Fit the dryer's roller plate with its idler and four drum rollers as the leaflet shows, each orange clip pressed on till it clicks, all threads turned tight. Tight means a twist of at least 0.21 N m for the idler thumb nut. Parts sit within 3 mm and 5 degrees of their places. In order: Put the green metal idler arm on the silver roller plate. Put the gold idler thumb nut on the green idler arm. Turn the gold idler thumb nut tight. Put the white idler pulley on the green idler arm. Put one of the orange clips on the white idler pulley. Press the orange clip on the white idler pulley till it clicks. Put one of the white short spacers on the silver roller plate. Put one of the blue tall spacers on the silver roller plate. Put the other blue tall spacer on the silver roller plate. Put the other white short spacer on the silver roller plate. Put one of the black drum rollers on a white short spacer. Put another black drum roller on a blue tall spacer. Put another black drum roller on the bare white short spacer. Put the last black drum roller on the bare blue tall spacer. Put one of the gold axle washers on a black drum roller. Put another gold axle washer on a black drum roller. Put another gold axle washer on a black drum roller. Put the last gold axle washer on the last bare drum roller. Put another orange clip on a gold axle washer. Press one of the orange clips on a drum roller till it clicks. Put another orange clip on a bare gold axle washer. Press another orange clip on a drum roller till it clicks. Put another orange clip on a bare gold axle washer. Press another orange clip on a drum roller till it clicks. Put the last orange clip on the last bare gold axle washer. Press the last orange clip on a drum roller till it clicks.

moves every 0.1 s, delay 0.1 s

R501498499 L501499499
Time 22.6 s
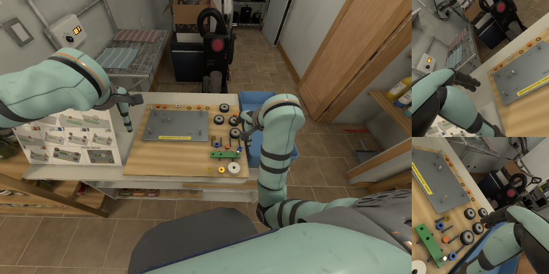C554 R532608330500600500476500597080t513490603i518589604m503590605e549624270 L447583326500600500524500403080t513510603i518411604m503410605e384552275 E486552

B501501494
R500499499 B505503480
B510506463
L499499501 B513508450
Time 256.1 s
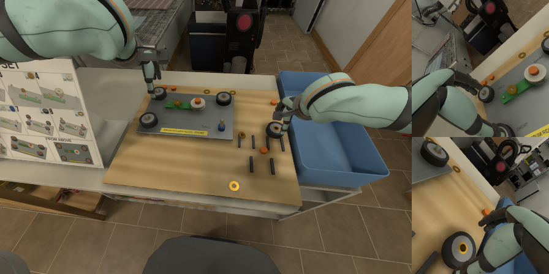C555 R555596327500600500513500599071t512497605i518581605m503581605e616544265 L464567337500600500504500400069t513502605i518420606m503420606e394523287 E507542

R500508499500500501500t500504500i500494500m500495500
R500518499
R500519499t500504500m500495500
R499515499500500500500t500504500i500495500m500495500
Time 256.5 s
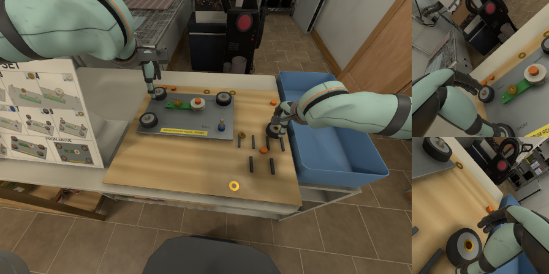C555 R555602327500600500513500599063t513501605i518576605m503577605e616546265 L464567337500600500504500400069t513502605i518420606m503420606e394523287 E507542

R499511499t500504500i500494500m500495500
R500507498t500504500m500495500
Rt500504500i500499500m500495500
Rt500504500m500495500
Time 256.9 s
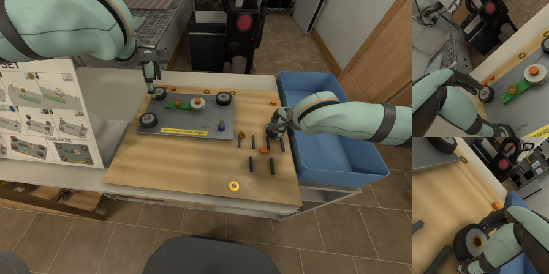C555 R555607327500600500513500599054t513505605i518572605m503572605e616550265 L464567337500600500504500400069t513502605i518420606m503420606e394523287 E507542

Rt500499500i500499500m501500500
Rt500504500i500495500m500499500
Rt500508500i500492500m500498500
Rt500511500i500492500m500496500
hold
Rt501511499i499491499m500495499
R499498499
R497493499
R493485499500499500500i500492500
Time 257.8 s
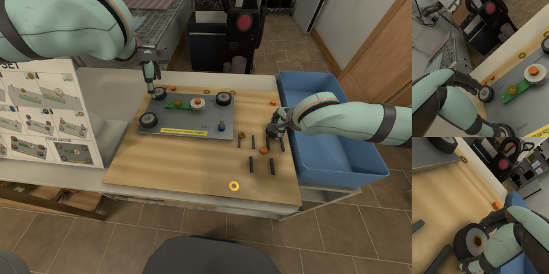C555 R555607327500600500513500599051t513506605i518570605m503570605e616550265 L464567337500600500504500400069t513502605i518420606m503420606e394523287 E507542

R482479500500494500500
R471475500500489500500e487489514
R462475501500487500500e481489519
R455477501500486500500
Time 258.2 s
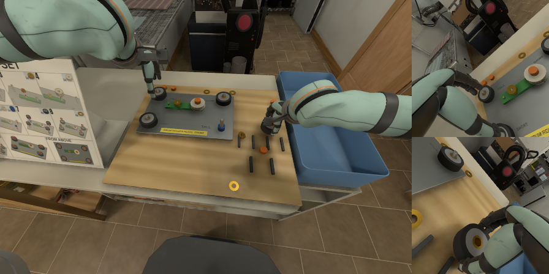C555 R547599327500600500504500600051t513506604i518570605m503570605e612546269 L464567337500600500504500400069t513502605i518420606m503420606e394523287 E507542

R452480501500486500500
R451482501500487501500
R452485501500487501500
R455488501501487500500
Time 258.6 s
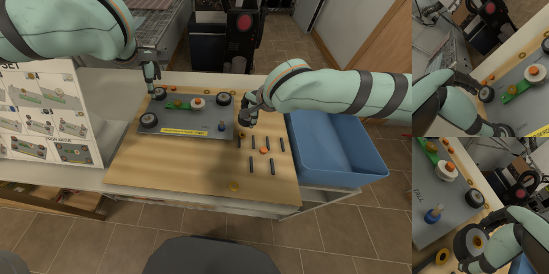C555 R526591328500600499483501599051t513506604i518570605m503570605e601543279 L464567337500600500504500400069t513502605i518420606m503420606e394523287 E507542

R465493500501487500500
R477496499500487501500
R490497499500492501500
hold
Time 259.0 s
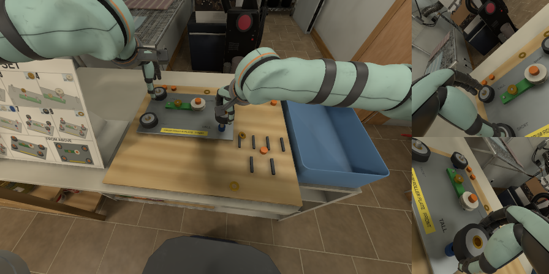C555 R511588329500600499464501593051t513506604i518570605m503570605e591544285 L464567337500600500504500400069t513502605i518420606m503420606e394523287 E507542

R501499499501500501500
hold
hold
R501504499499500501500
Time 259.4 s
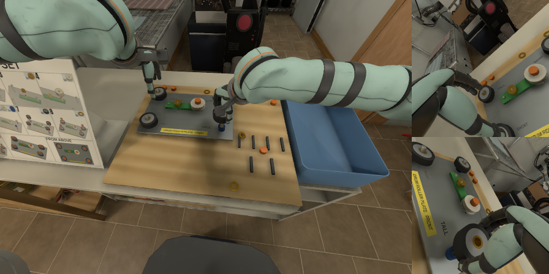C555 R510588329500600500462500593051t513506604i518570605m503570605e591544285 L464567337500600500504500400069t513502605i518420606m503420606e394523287 E507542

R501510499499500502500
R501508499
R500504499
R500503499
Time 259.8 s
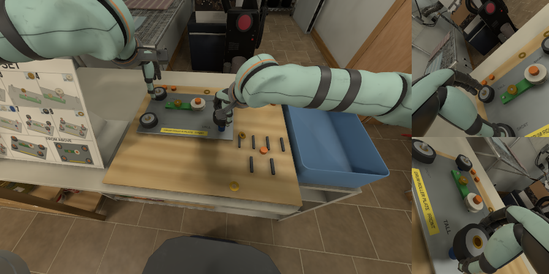C555 R510591329498600499462500593051t513506604i518570605m503570605e591547285 L464567337500600500504500400069t513502605i518420606m503420606e394523287 E507542

R500503499
hold
hold
hold
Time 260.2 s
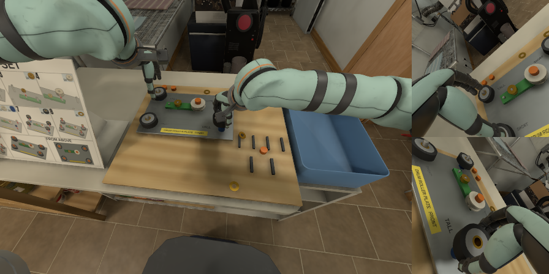C555 R510593329498600499462500593051t513506604i518570605m503570605e591548285 L464567337500600500504500400069t513502605i518420606m503420606e394523287 E507542

R501504499
R501511499
R500513499
R500511499
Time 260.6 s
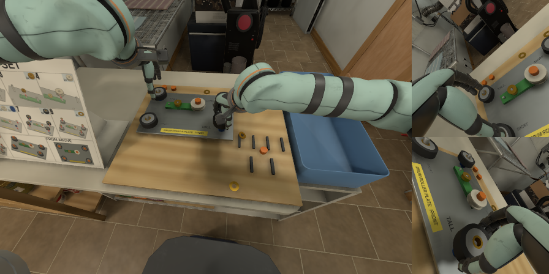C555 R510595329498600499462500593051t513506604i518570605m503570605e591550285 L464567337500600500504500400069t513502605i518420606m503420606e394523287 E507542

R501508499
R501505499
hold
hold
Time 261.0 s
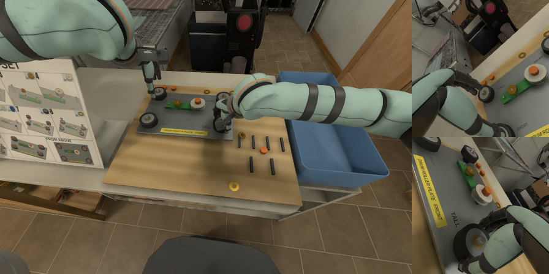C555 R510600330498600499462500593051t513506604i518570605m503570605e591553285 L464567337500600500504500400069t513502605i518420606m503420606e394523287 E507542

hold
Rt500506500i500496500m500498500
Rt499500500i500500501m500499500
Rt500499500i500501500m500501500
Rt500498500i500502500m500502500
Rt500498500i500502499m500503500
Rt500497500i500503500m500503500
Rt500493500i500508500m500508500
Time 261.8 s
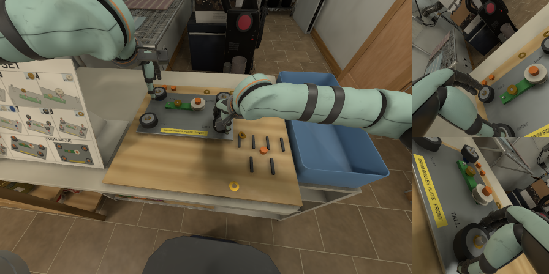C555 R510600330498600499462500593056t512503604i518572605m503572605e591553285 L464567337500600500504500400069t513502605i518420606m503420606e394523287 E507542

R500498498t500495500
Rt500497500
hold
Rm501501500
R500497499
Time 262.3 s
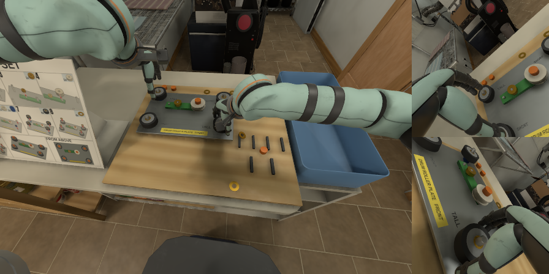C555 R510600329498600499462500593069t512498604i518580606m503579605e591553285 L464567337500600500504500400069t513502605i518420606m503420606e394523287 E507542

R500494499
R500489499
R501482499500500499500
R501475499
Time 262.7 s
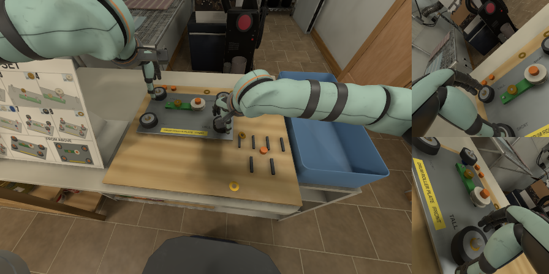C555 R510597329498600499462500593069t512498604i518580606m504580605e591551285 L464567337500600500504500400069t513502605i518420606m503420606e394523287 E507542

R500474499501500499500
R500479498
R500487498500500499500
hold
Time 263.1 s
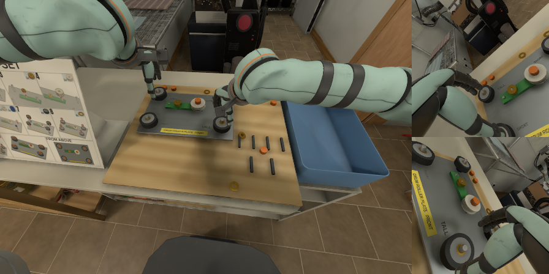C555 R510587329500600500462500593069t512498604i518580606m504580605e591545285 L464567337500600500504500400069t513502605i518420606m503420606e394523287 E507542

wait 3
Ri499501500
Rt500498500i498503500m500490499
Rt500495500i496506499m500467485
Rt501493499i496507498m501461469
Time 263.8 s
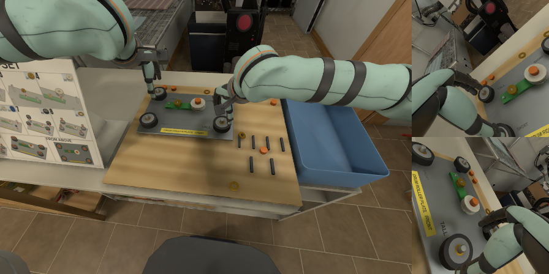C555 R510587329500600500462500593069t512498604i517581606m504578605e590544286 L464567337500600500504500400069t513502605i518420606m503420606e394523287 E507542

Rt501494499m502469464
Ri498504499m501486474
Ri499502500m501496488
Rt500499500m500498494
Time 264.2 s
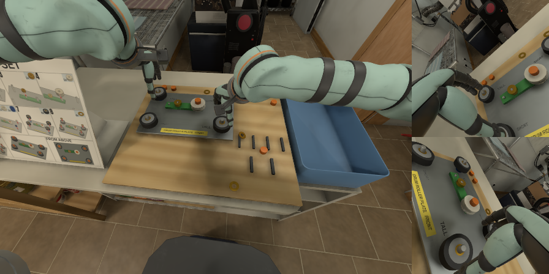C555 R510587329500600500462500593060t513490603i514589604m505538570e590544285 L464567337500600500504500400069t513502605i518420606m503420606e394523287 E507542

Rm500500496
R502499505500499500500t500508500i500495501
R506500517500497500500t500512497i500490499
R510503528500497500500t500511495i500487494
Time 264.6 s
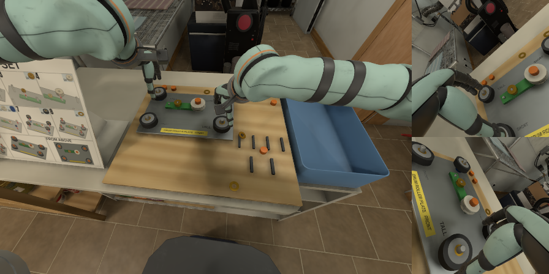C555 R510587331500600500461500592059t513491604i513588604m505537563e590544286 L464567337500600500504500400069t513502605i518420606m503420606e394523287 E507542

R512507537500497500500t500511489i500486487
R513510541501496500500t500512489i500489488
R513511542501496501500t500511492i500490493
R514511542501496501500t500502499i500499500m500500499
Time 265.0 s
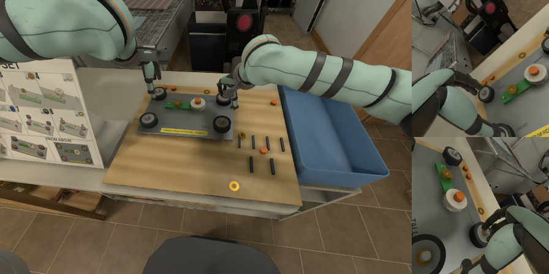C555 R515591346501600499456501590033t513507595i513570594m505537563e589549286 L464567337500600500504500400069t513502605i518420606m503420606e394523287 E507542

R514513542501496500500t500497500i500500499
R513513542501497500500t500502498i500498499
R513512542502497500500t500505497i501496498
R512510536502497500500t499500499i500498500
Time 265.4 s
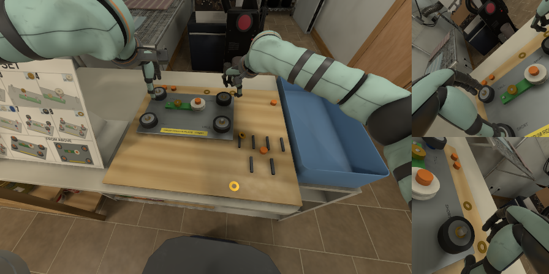C555 R521597365500600498451502587029t513510592i513567592m505537562e580555289 L464567337500600500504500400069t513502605i518420606m503420606e394523287 E507542

R509507526502497500500t500501500
R506503515502497500500t500502500i500498500
Rt500502500i500499500
Ri500498500
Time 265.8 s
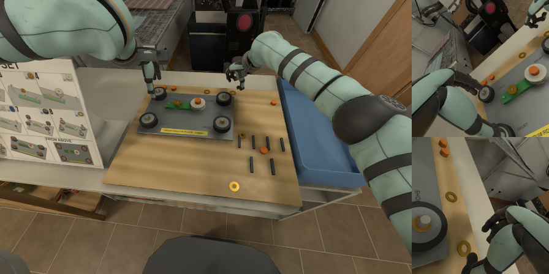C555 R525601378500600499446500584025t513513591i513564591m505537562e568557292 L464567337500600500504500400069t513502605i518420606m503420606e394523287 E507542

R501498498i500501500
hold
R500504498
R500513498
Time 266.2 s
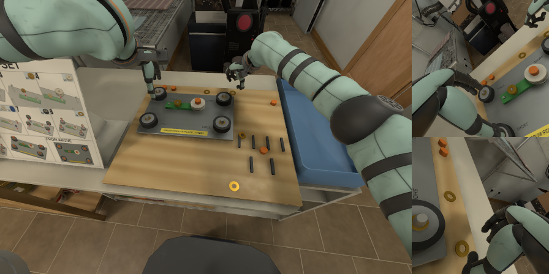C555 R525601378500600500446500584023t513514591i513564591m505537562e568557292 L464567337500600500504500400069t513502605i518420606m503420606e394523287 E507542

R501518498
R501517498
R501513498
R500509498
